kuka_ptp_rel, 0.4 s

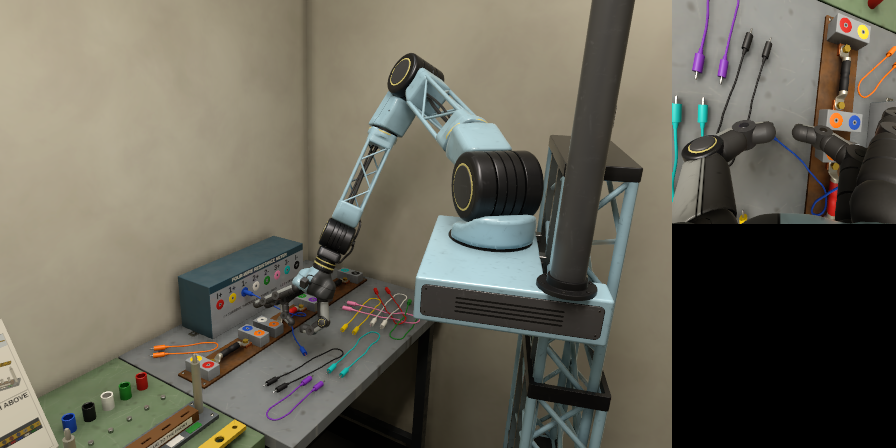R joints 65 67 31 122 27 -1 -66, 541 -181 87, 31 36 -88, 94 -23 24, 19, tips 0 -22 158, 30 124 157, 0 20 160, -30 123 159. Torso joints 736. Base. Camera 78 1042 832, 26 -91 -32, -96 -28 1

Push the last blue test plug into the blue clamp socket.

PTP_REL {A1 -1.02, A2 -1.28, A3 -1.43, A4 -0.43, A5 18.83, A6 0.98, A7 21.25}
GRIP(19.0)
